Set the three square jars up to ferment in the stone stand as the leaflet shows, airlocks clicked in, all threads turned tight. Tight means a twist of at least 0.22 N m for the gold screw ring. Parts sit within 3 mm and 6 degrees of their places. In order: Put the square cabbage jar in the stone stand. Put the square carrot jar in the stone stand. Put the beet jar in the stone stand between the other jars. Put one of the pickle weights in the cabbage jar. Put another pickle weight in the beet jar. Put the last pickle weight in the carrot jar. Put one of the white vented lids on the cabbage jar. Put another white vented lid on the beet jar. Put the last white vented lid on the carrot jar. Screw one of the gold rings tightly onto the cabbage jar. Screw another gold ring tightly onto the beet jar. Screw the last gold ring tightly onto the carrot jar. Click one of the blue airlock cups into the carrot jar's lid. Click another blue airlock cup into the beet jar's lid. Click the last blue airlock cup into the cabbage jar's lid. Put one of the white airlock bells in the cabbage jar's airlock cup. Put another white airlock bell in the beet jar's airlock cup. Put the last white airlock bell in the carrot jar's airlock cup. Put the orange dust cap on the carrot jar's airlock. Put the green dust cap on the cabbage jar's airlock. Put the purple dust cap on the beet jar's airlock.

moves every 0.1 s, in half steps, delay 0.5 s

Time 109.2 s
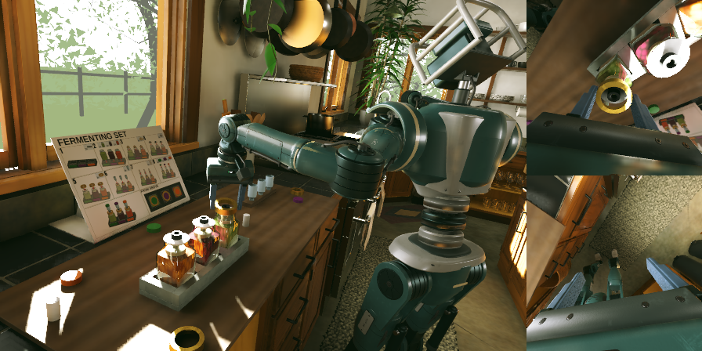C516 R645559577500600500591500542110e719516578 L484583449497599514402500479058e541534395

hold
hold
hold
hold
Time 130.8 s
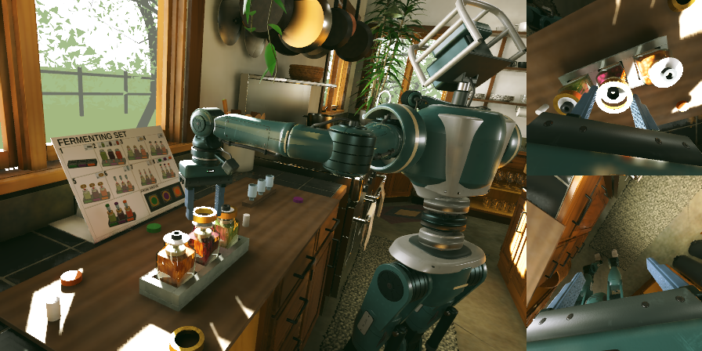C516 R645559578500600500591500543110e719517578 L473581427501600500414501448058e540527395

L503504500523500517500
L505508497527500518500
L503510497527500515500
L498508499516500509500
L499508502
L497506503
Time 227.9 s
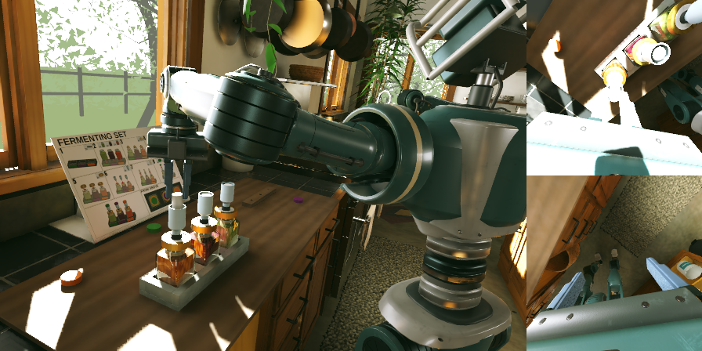C516 R614559510500600500590500543110e688516510 L462562406500600500599500516020e496511340

L500512500
L500510500
L500508500
L500500500
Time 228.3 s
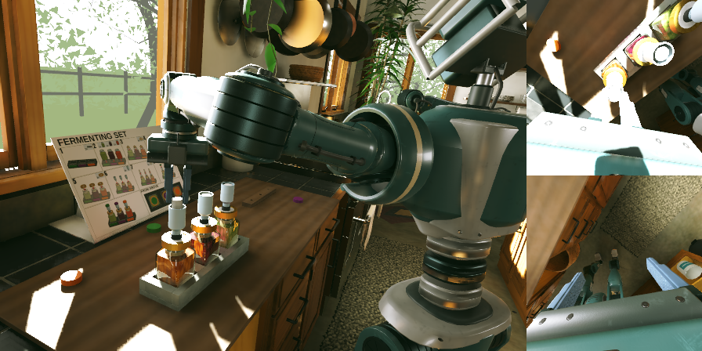C516 R614559510500600500590500543110e688516510 L462565406500600500599500516020e496511340

hold
hold
hold
hold
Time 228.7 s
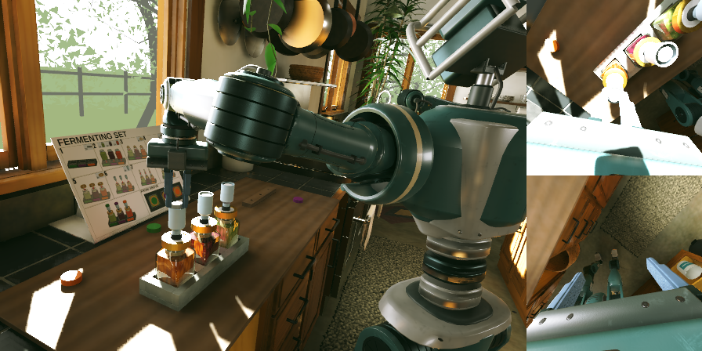C516 R614559510500600500590500543110e688516510 L462566406500600500599500516020e496511339

hold
L500500500500500500510
L500500500500500500507
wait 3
L489484501
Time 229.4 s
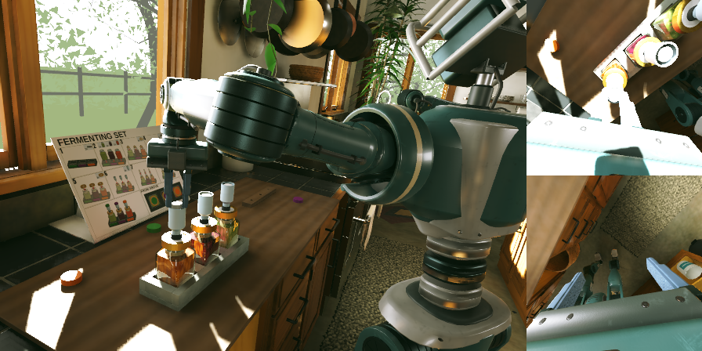C516 R614559510500600500590500543110e688516510 L462566406500600500599500516020e496511340

L470462501498500499500
L436466500
L399486500
L381506500
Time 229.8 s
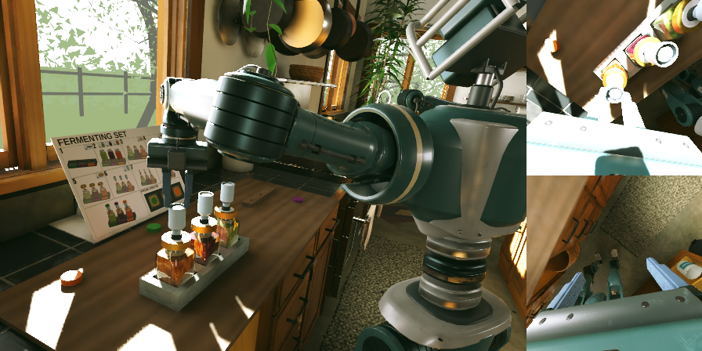C516 R614559510500600500590500543110e688516510 L462566406500600500599500516027e496511340

L377516502500500500534
L380528502
L384540500
L399562500
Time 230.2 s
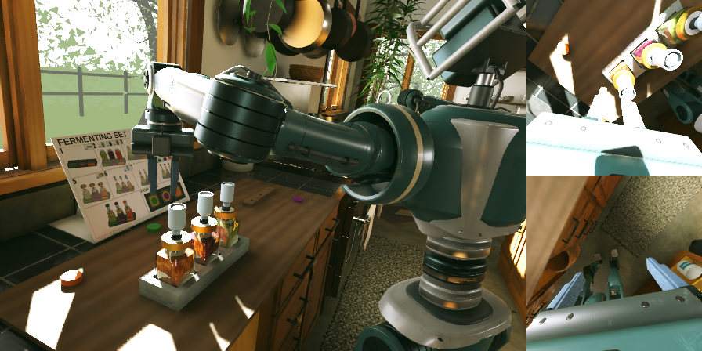C516 R614559510500600500590500543110e688516510 L448560406501600500599500516027e490513345

L418586500
L438604499
L456614499
L472614499
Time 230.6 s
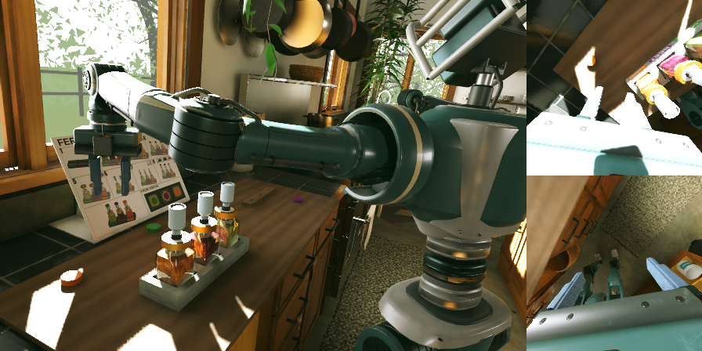C516 R614559510500600500590500543110e688516510 L423565406502600500599498516050e479523360

L483610498
L490592499
L496570499
L498540499
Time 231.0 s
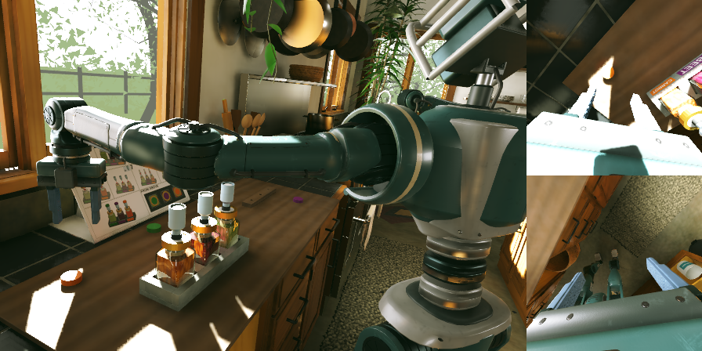C516 R614559510500600500590500543110e688516510 L409587406502600500599498516061e475533372

L500514500
L500502500499500502500
hold
hold
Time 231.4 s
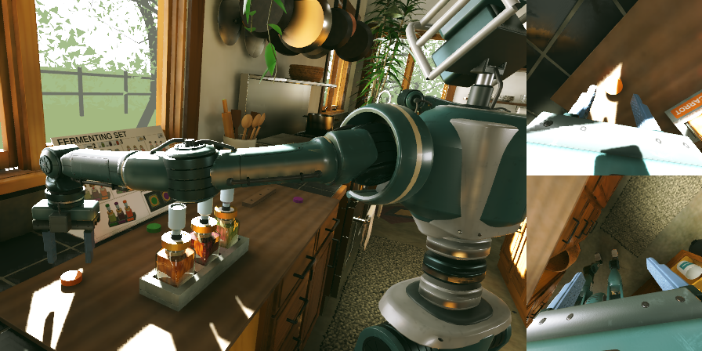C516 R614559510500600500590500543110e688516510 L406607405501600500599499516061e474540378

hold
hold
L499514502
L499526502502500501500
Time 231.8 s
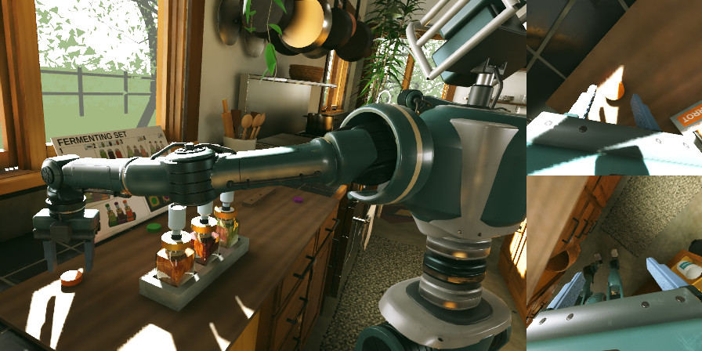C516 R614559510500600500590500543110e688516510 L406608405500600499599500516061e474541378

L499530502
L498522499500500500468
L500512500
hold
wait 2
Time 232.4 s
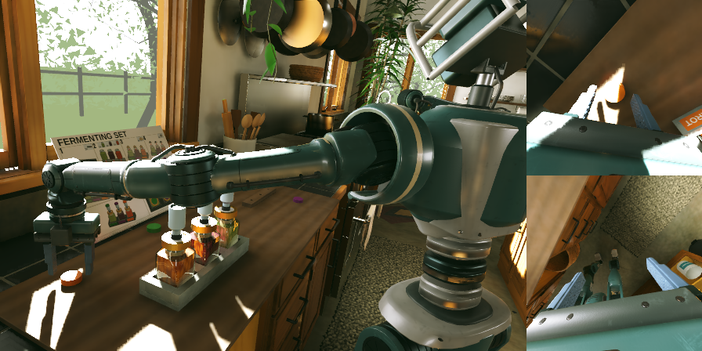C516 R614559510500600500590500543110e688516510 L406612406500600500599500516061e475543379

hold
L501494498
L501468498
L503436500
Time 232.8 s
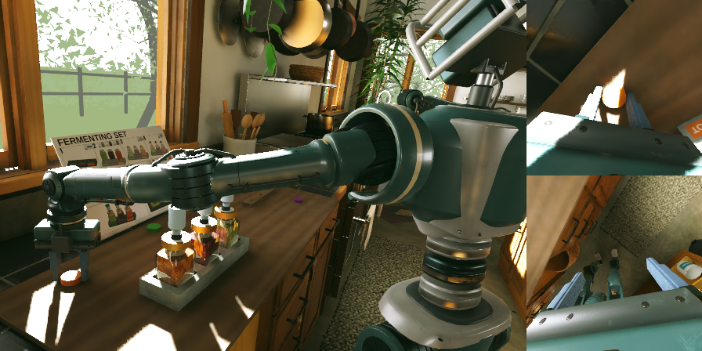C516 R614559510500600500590500543110e688516510 L406614406500600500599500516039e475544380

L507404501
L516386500
L528382498
L542386497501500498500
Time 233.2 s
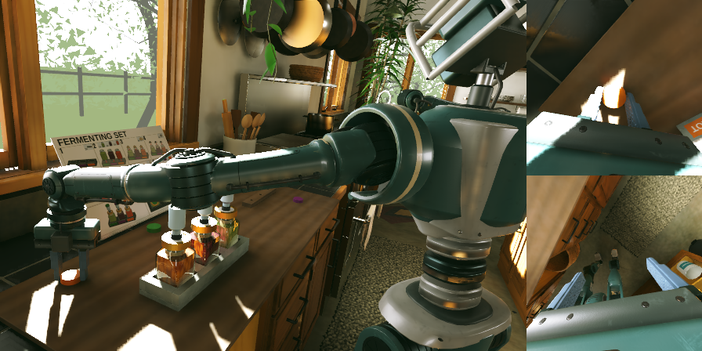C516 R614559510500600500590500543110e688516510 L406612405500600500599500516039e475542379

L559396496
L578408496
L595426494e539442430
L609442493
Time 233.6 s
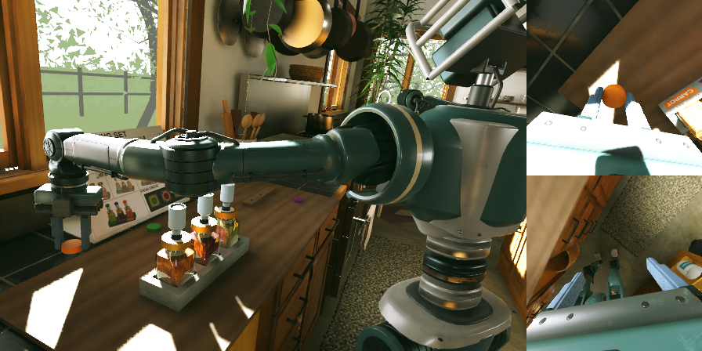C516 R614559510500600500590500543110e688516510 L410589405499600500599501516039e476532370

L614454493
L617458493
L613468495
L605480495e548476457
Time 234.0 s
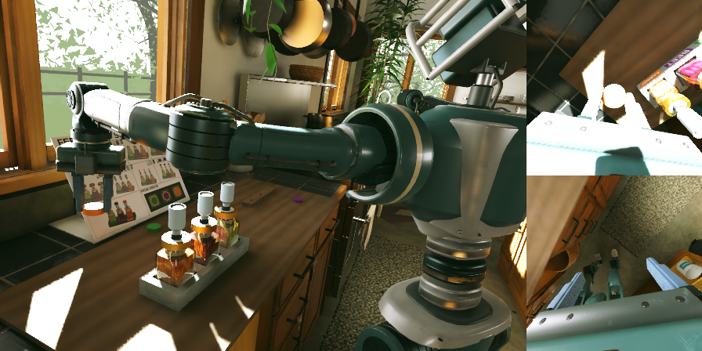C516 R614559510500600500590500543110e688516510 L426568404499600500599501516039e482519355

L576504497e535490469
L548522499
L523520501
L507506501501502498500
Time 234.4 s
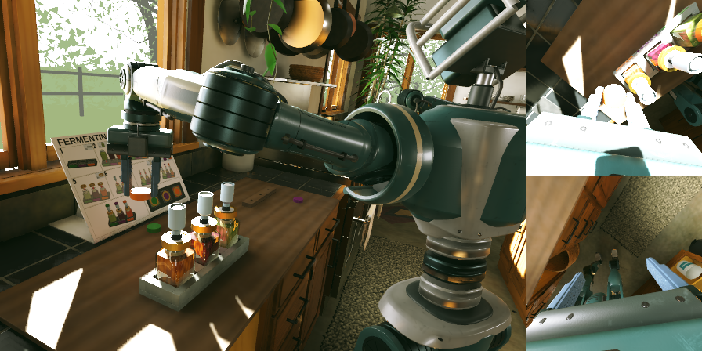C516 R614559510500600500590500543110e688516511 L450560403499600500599501516039e494508342

L500500500
hold
hold
hold
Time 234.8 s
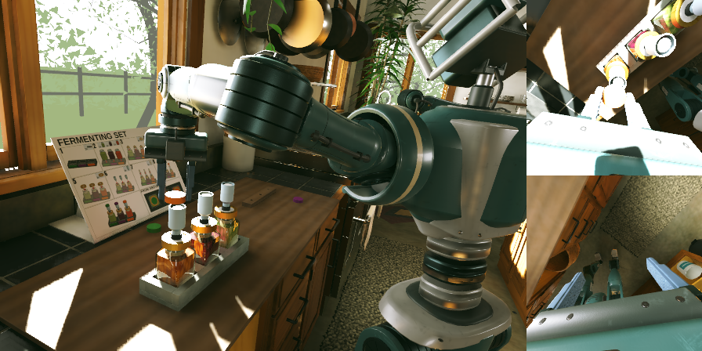C516 R614559510500600500590500543110e688516510 L462562402500600500599500516039e499507338

hold
L500500503
L499502507
L499504510
L498504511
L498504511
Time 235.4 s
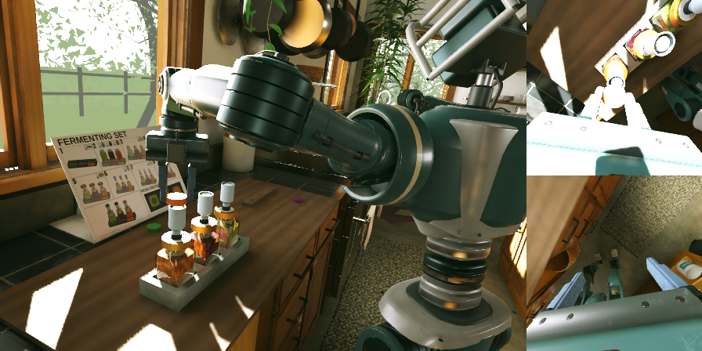C516 R614559510500600500590500543110e688516510 L462562402500600500599500515039e499507338

L498504511
L498506509
L499508504
L500510500
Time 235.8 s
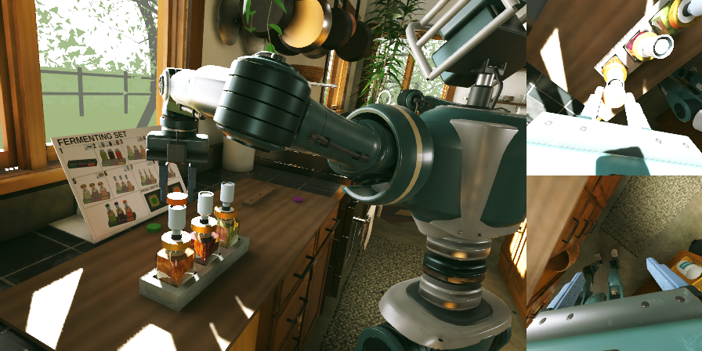C516 R614559510500600500590500543110e688516510 L462562404500600500599500515039e498507339

L500512500
L500512500
L500510500
L500510500
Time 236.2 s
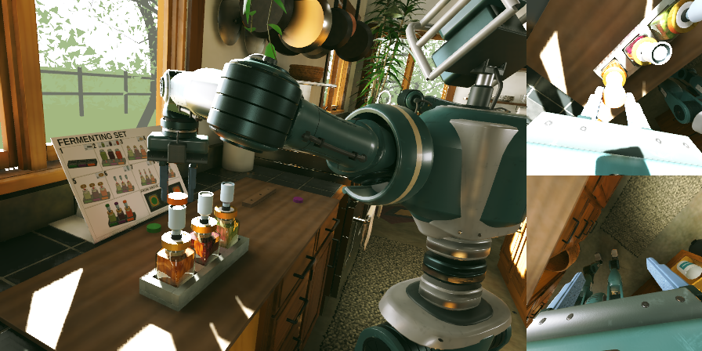C516 R614559510500600500590500543110e688516510 L462564406500600500599500515039e496508340

L500512500
L500512500
L500510500
hold
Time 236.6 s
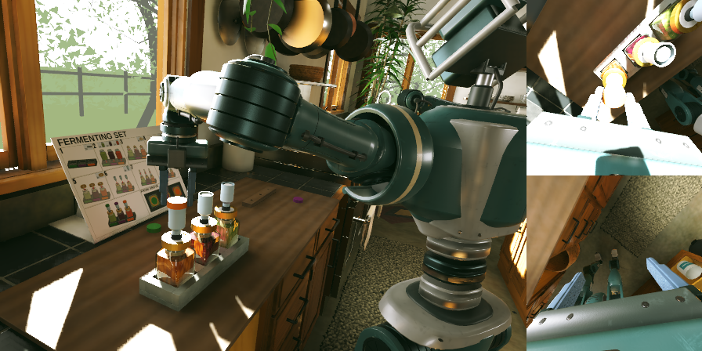C516 R614559510500600500590500543110e688516510 L462566406500600500599500515039e496508340

hold
L500500500500500500500
hold
hold
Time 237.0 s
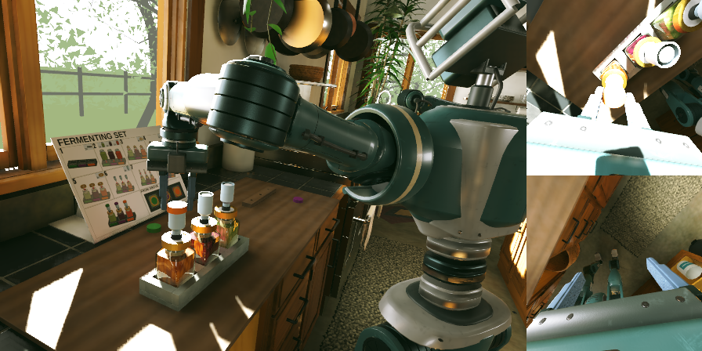C516 R614559510500600500590500543110e688516510 L462568406500600500599500515039e496508340

hold
hold
hold
L500500500500500500513
hold
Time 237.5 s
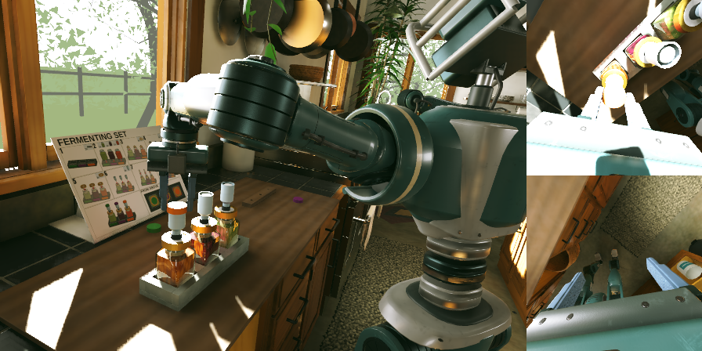C516 R614559510500600500590500543110e688516510 L462568406500600500599500515039e496508340

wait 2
L500486503
L498458506
L486458528
L469486566498502499500
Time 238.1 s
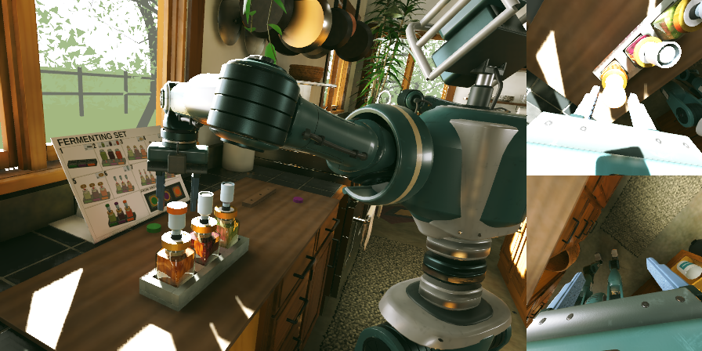C516 R614559510500600500590500543110e688516510 L462568406500600500599500515052e496508340

L453520589498504499500
L443544588500504500500
L435554576502504501510
L428558568502506501500
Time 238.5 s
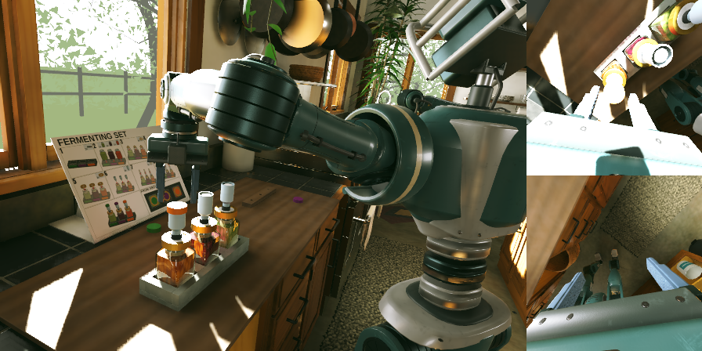C516 R614559509500600500590500543110e688516510 L461562408500600500599500515052e494508342

L421560558499506502500
L414562547499504502500
L410566536500504503500
L411570524500504503500
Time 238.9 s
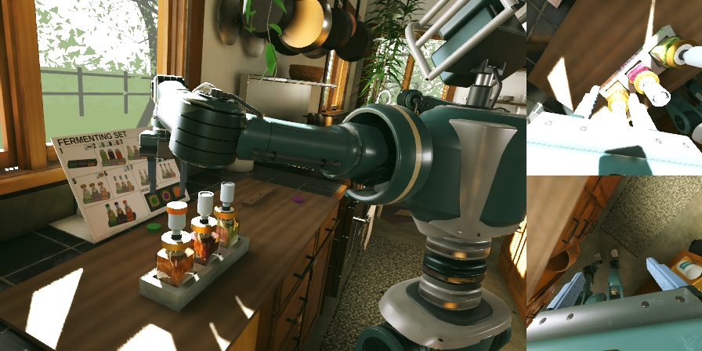C516 R614559510500600500590500543110e688516510 L449569426501600500599499512058e480522359

L422578514500504503500
L433586508500504503500
L449586504
L470574501
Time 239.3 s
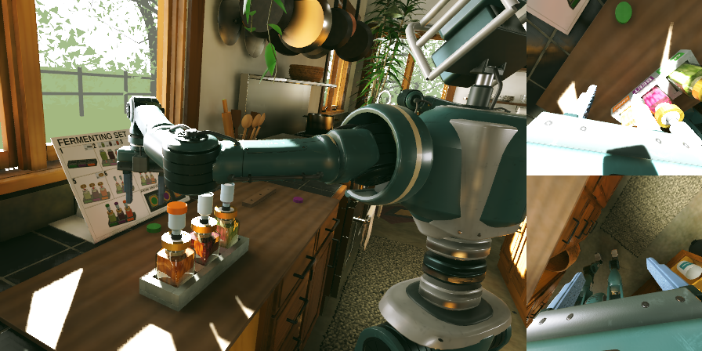C516 R614559510500600500590500543110e688516510 L430582437501600500600499509062e474537378

L484550497
L493522496
hold
hold
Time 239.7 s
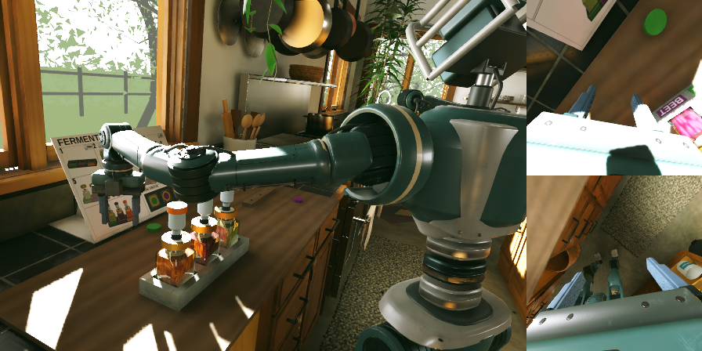C516 R614559510500600500590500543110e688516510 L417600439502600500600498507062e474545392

hold
B502498500
B506493500
B513485500
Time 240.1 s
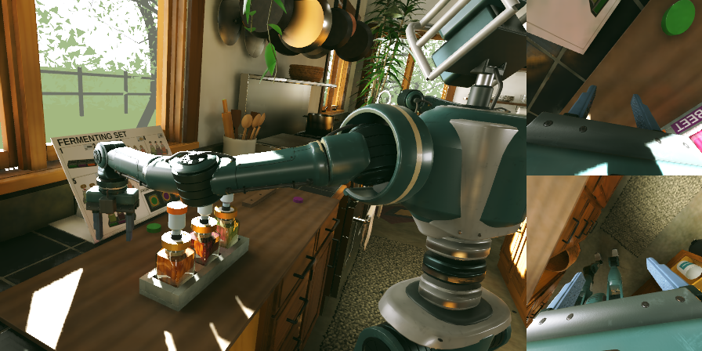C516 R614559510500600500590500543110e688516510 L415607439501600500600499506062e474547395

B519478499
B524472499
B526469499
B527468500
B526469500
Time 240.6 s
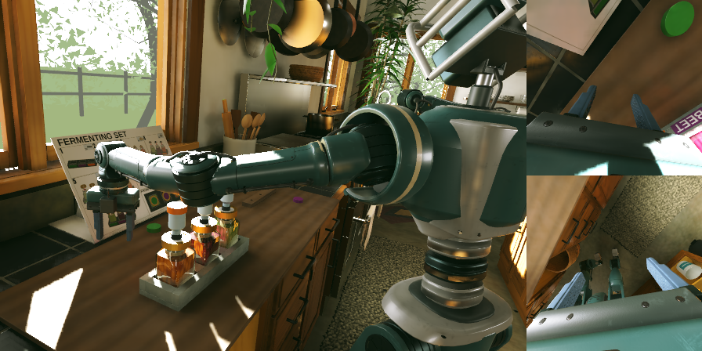C516 R615559511501600500590500543110e689516514 L416607441501600500600499506062e476547398

B524472499
B520477499
B514484500
B506492500
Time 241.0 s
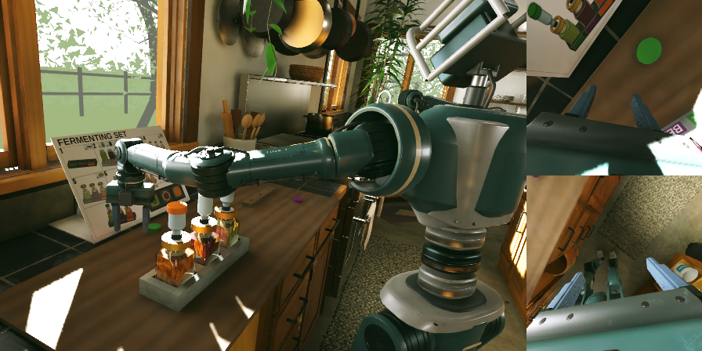C516 R622559527500600500591500542110e697516529 L422607456500600500600500506062e483547414

hold
hold
hold
hold
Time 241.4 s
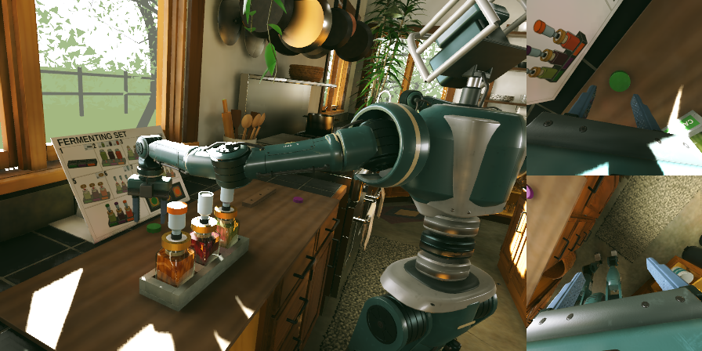C516 R628559541500600499591500542110e702516542 L429607471500600500600500506062e489547426

hold
hold
hold
hold
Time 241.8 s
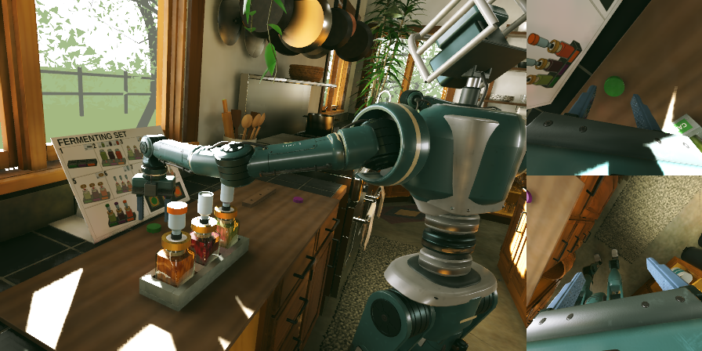C516 R629559541500600500591500542110e703516542 L429607471500600500600500506062e489547427

hold
hold
L499518504
L499534507
L500536506
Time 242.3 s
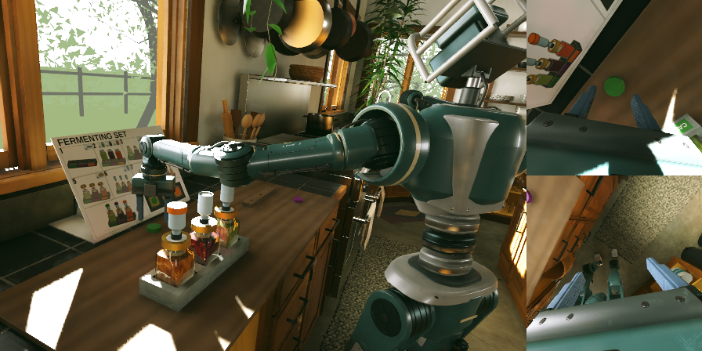C516 R629559541500600500591500542110e703516542 L429607472500600500600500506062e489547427

L499528502502500501467
L500516500
hold
hold
hold
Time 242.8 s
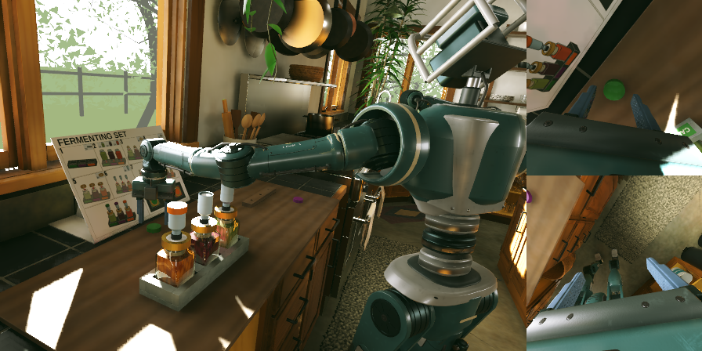C516 R629559541500600500591500542110e703516542 L429612473501600500600499506062e489549429

hold
L500494500
L500466500
L503432500
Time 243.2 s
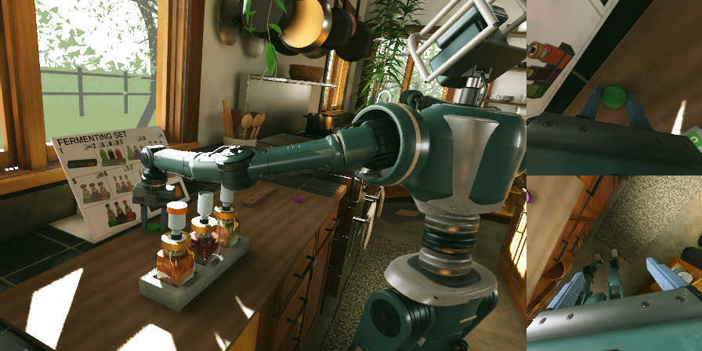C516 R629559541500600500591500542110e703516542 L429614473500600500600500506039e490550429

L510400495
L515382492
L529380485
L544386480
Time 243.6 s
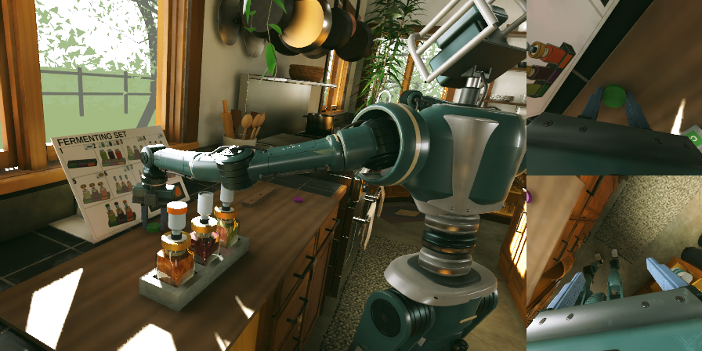C516 R629559541500600500591500542110e703516542 L429612473500600500600500506039e489549428

L560396470
L577410463
L592430455
L603446449
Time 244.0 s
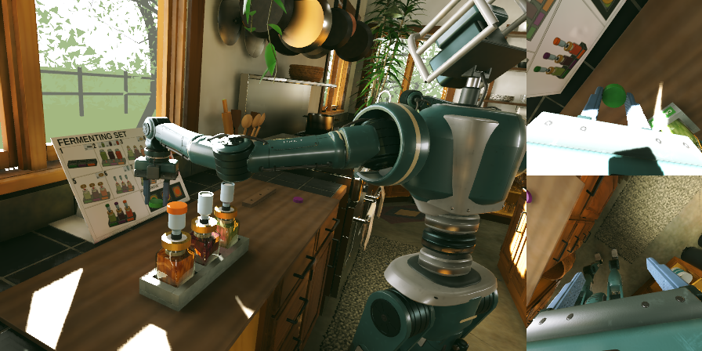C516 R629559541500600500591500542110e703516542 L433588471499600501600501506039e488541420

L608454448
L610460449
L607468450e552440421
L599482453e552454434
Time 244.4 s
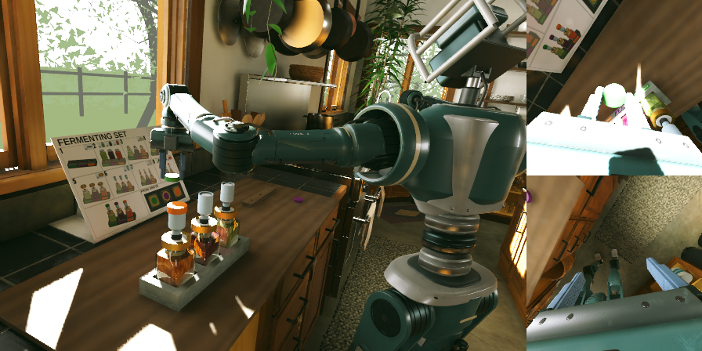C516 R629559541500600500591500542110e703516542 L449568463498600500600502506039e490531403

L573504465
L545522478
L522520493500502497500
L507508498
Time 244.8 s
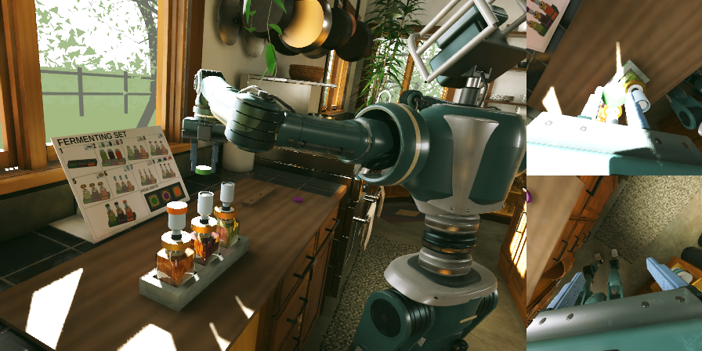C516 R629559541500600500591500542110e703516542 L472560452498600500600502506039e500515384

hold
hold
hold
hold
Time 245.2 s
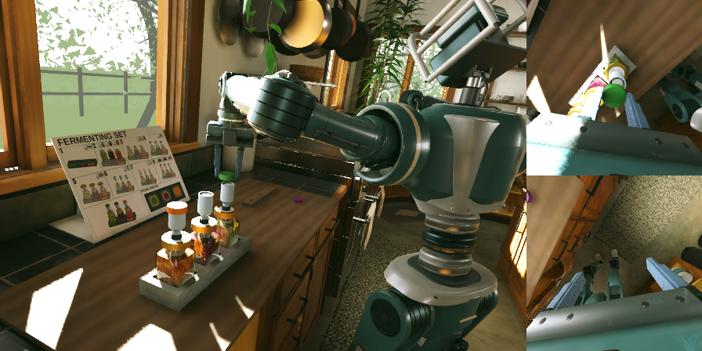C516 R629559541500600500591500542110e703516542 L483562447499600500600501505039e506510376

hold
L500500503
L499504507
L499506510
L498506511
L498504511
L499504510
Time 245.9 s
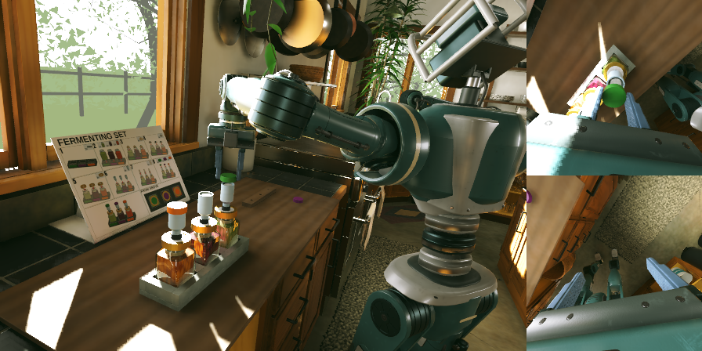C516 R629559541500600500591500542110e703516542 L483562447500600500600500505039e506510376

L500508506
L500510503
L500510500
L500512500
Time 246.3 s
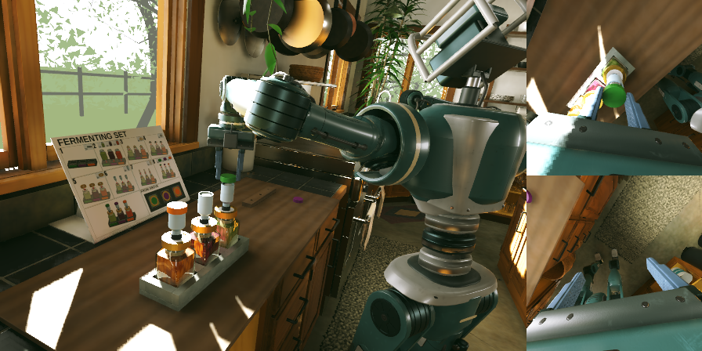C516 R629559541500600500591500542110e703516542 L483563449500600500600500505039e504512378

L500512500
L500512500
L500512500
L500512500
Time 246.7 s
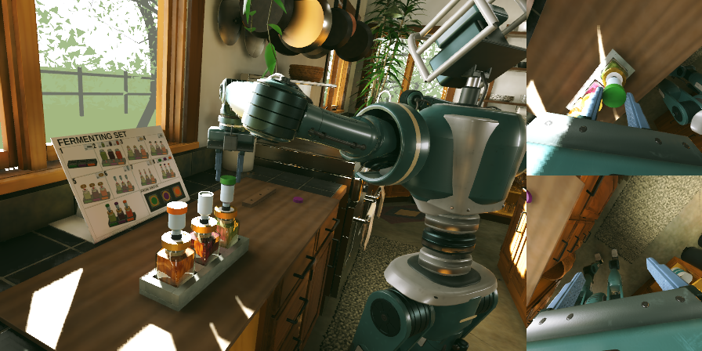C516 R629559541500600500591500542110e703516542 L483565450500600500600500505039e504512379

L500510500
L500500500
hold
hold
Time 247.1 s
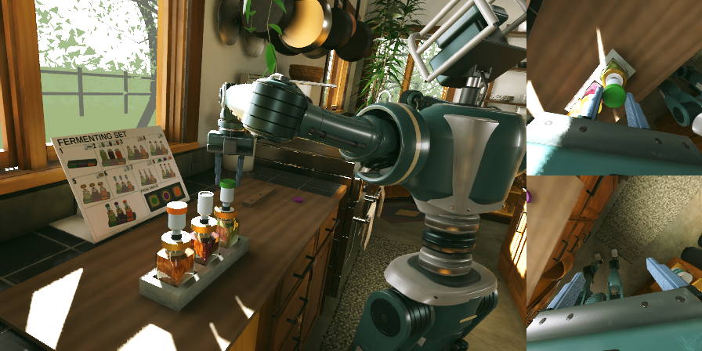C516 R629559541500600500591500542110e703516542 L483568450500600500600500505039e504512379

hold
hold
hold
hold
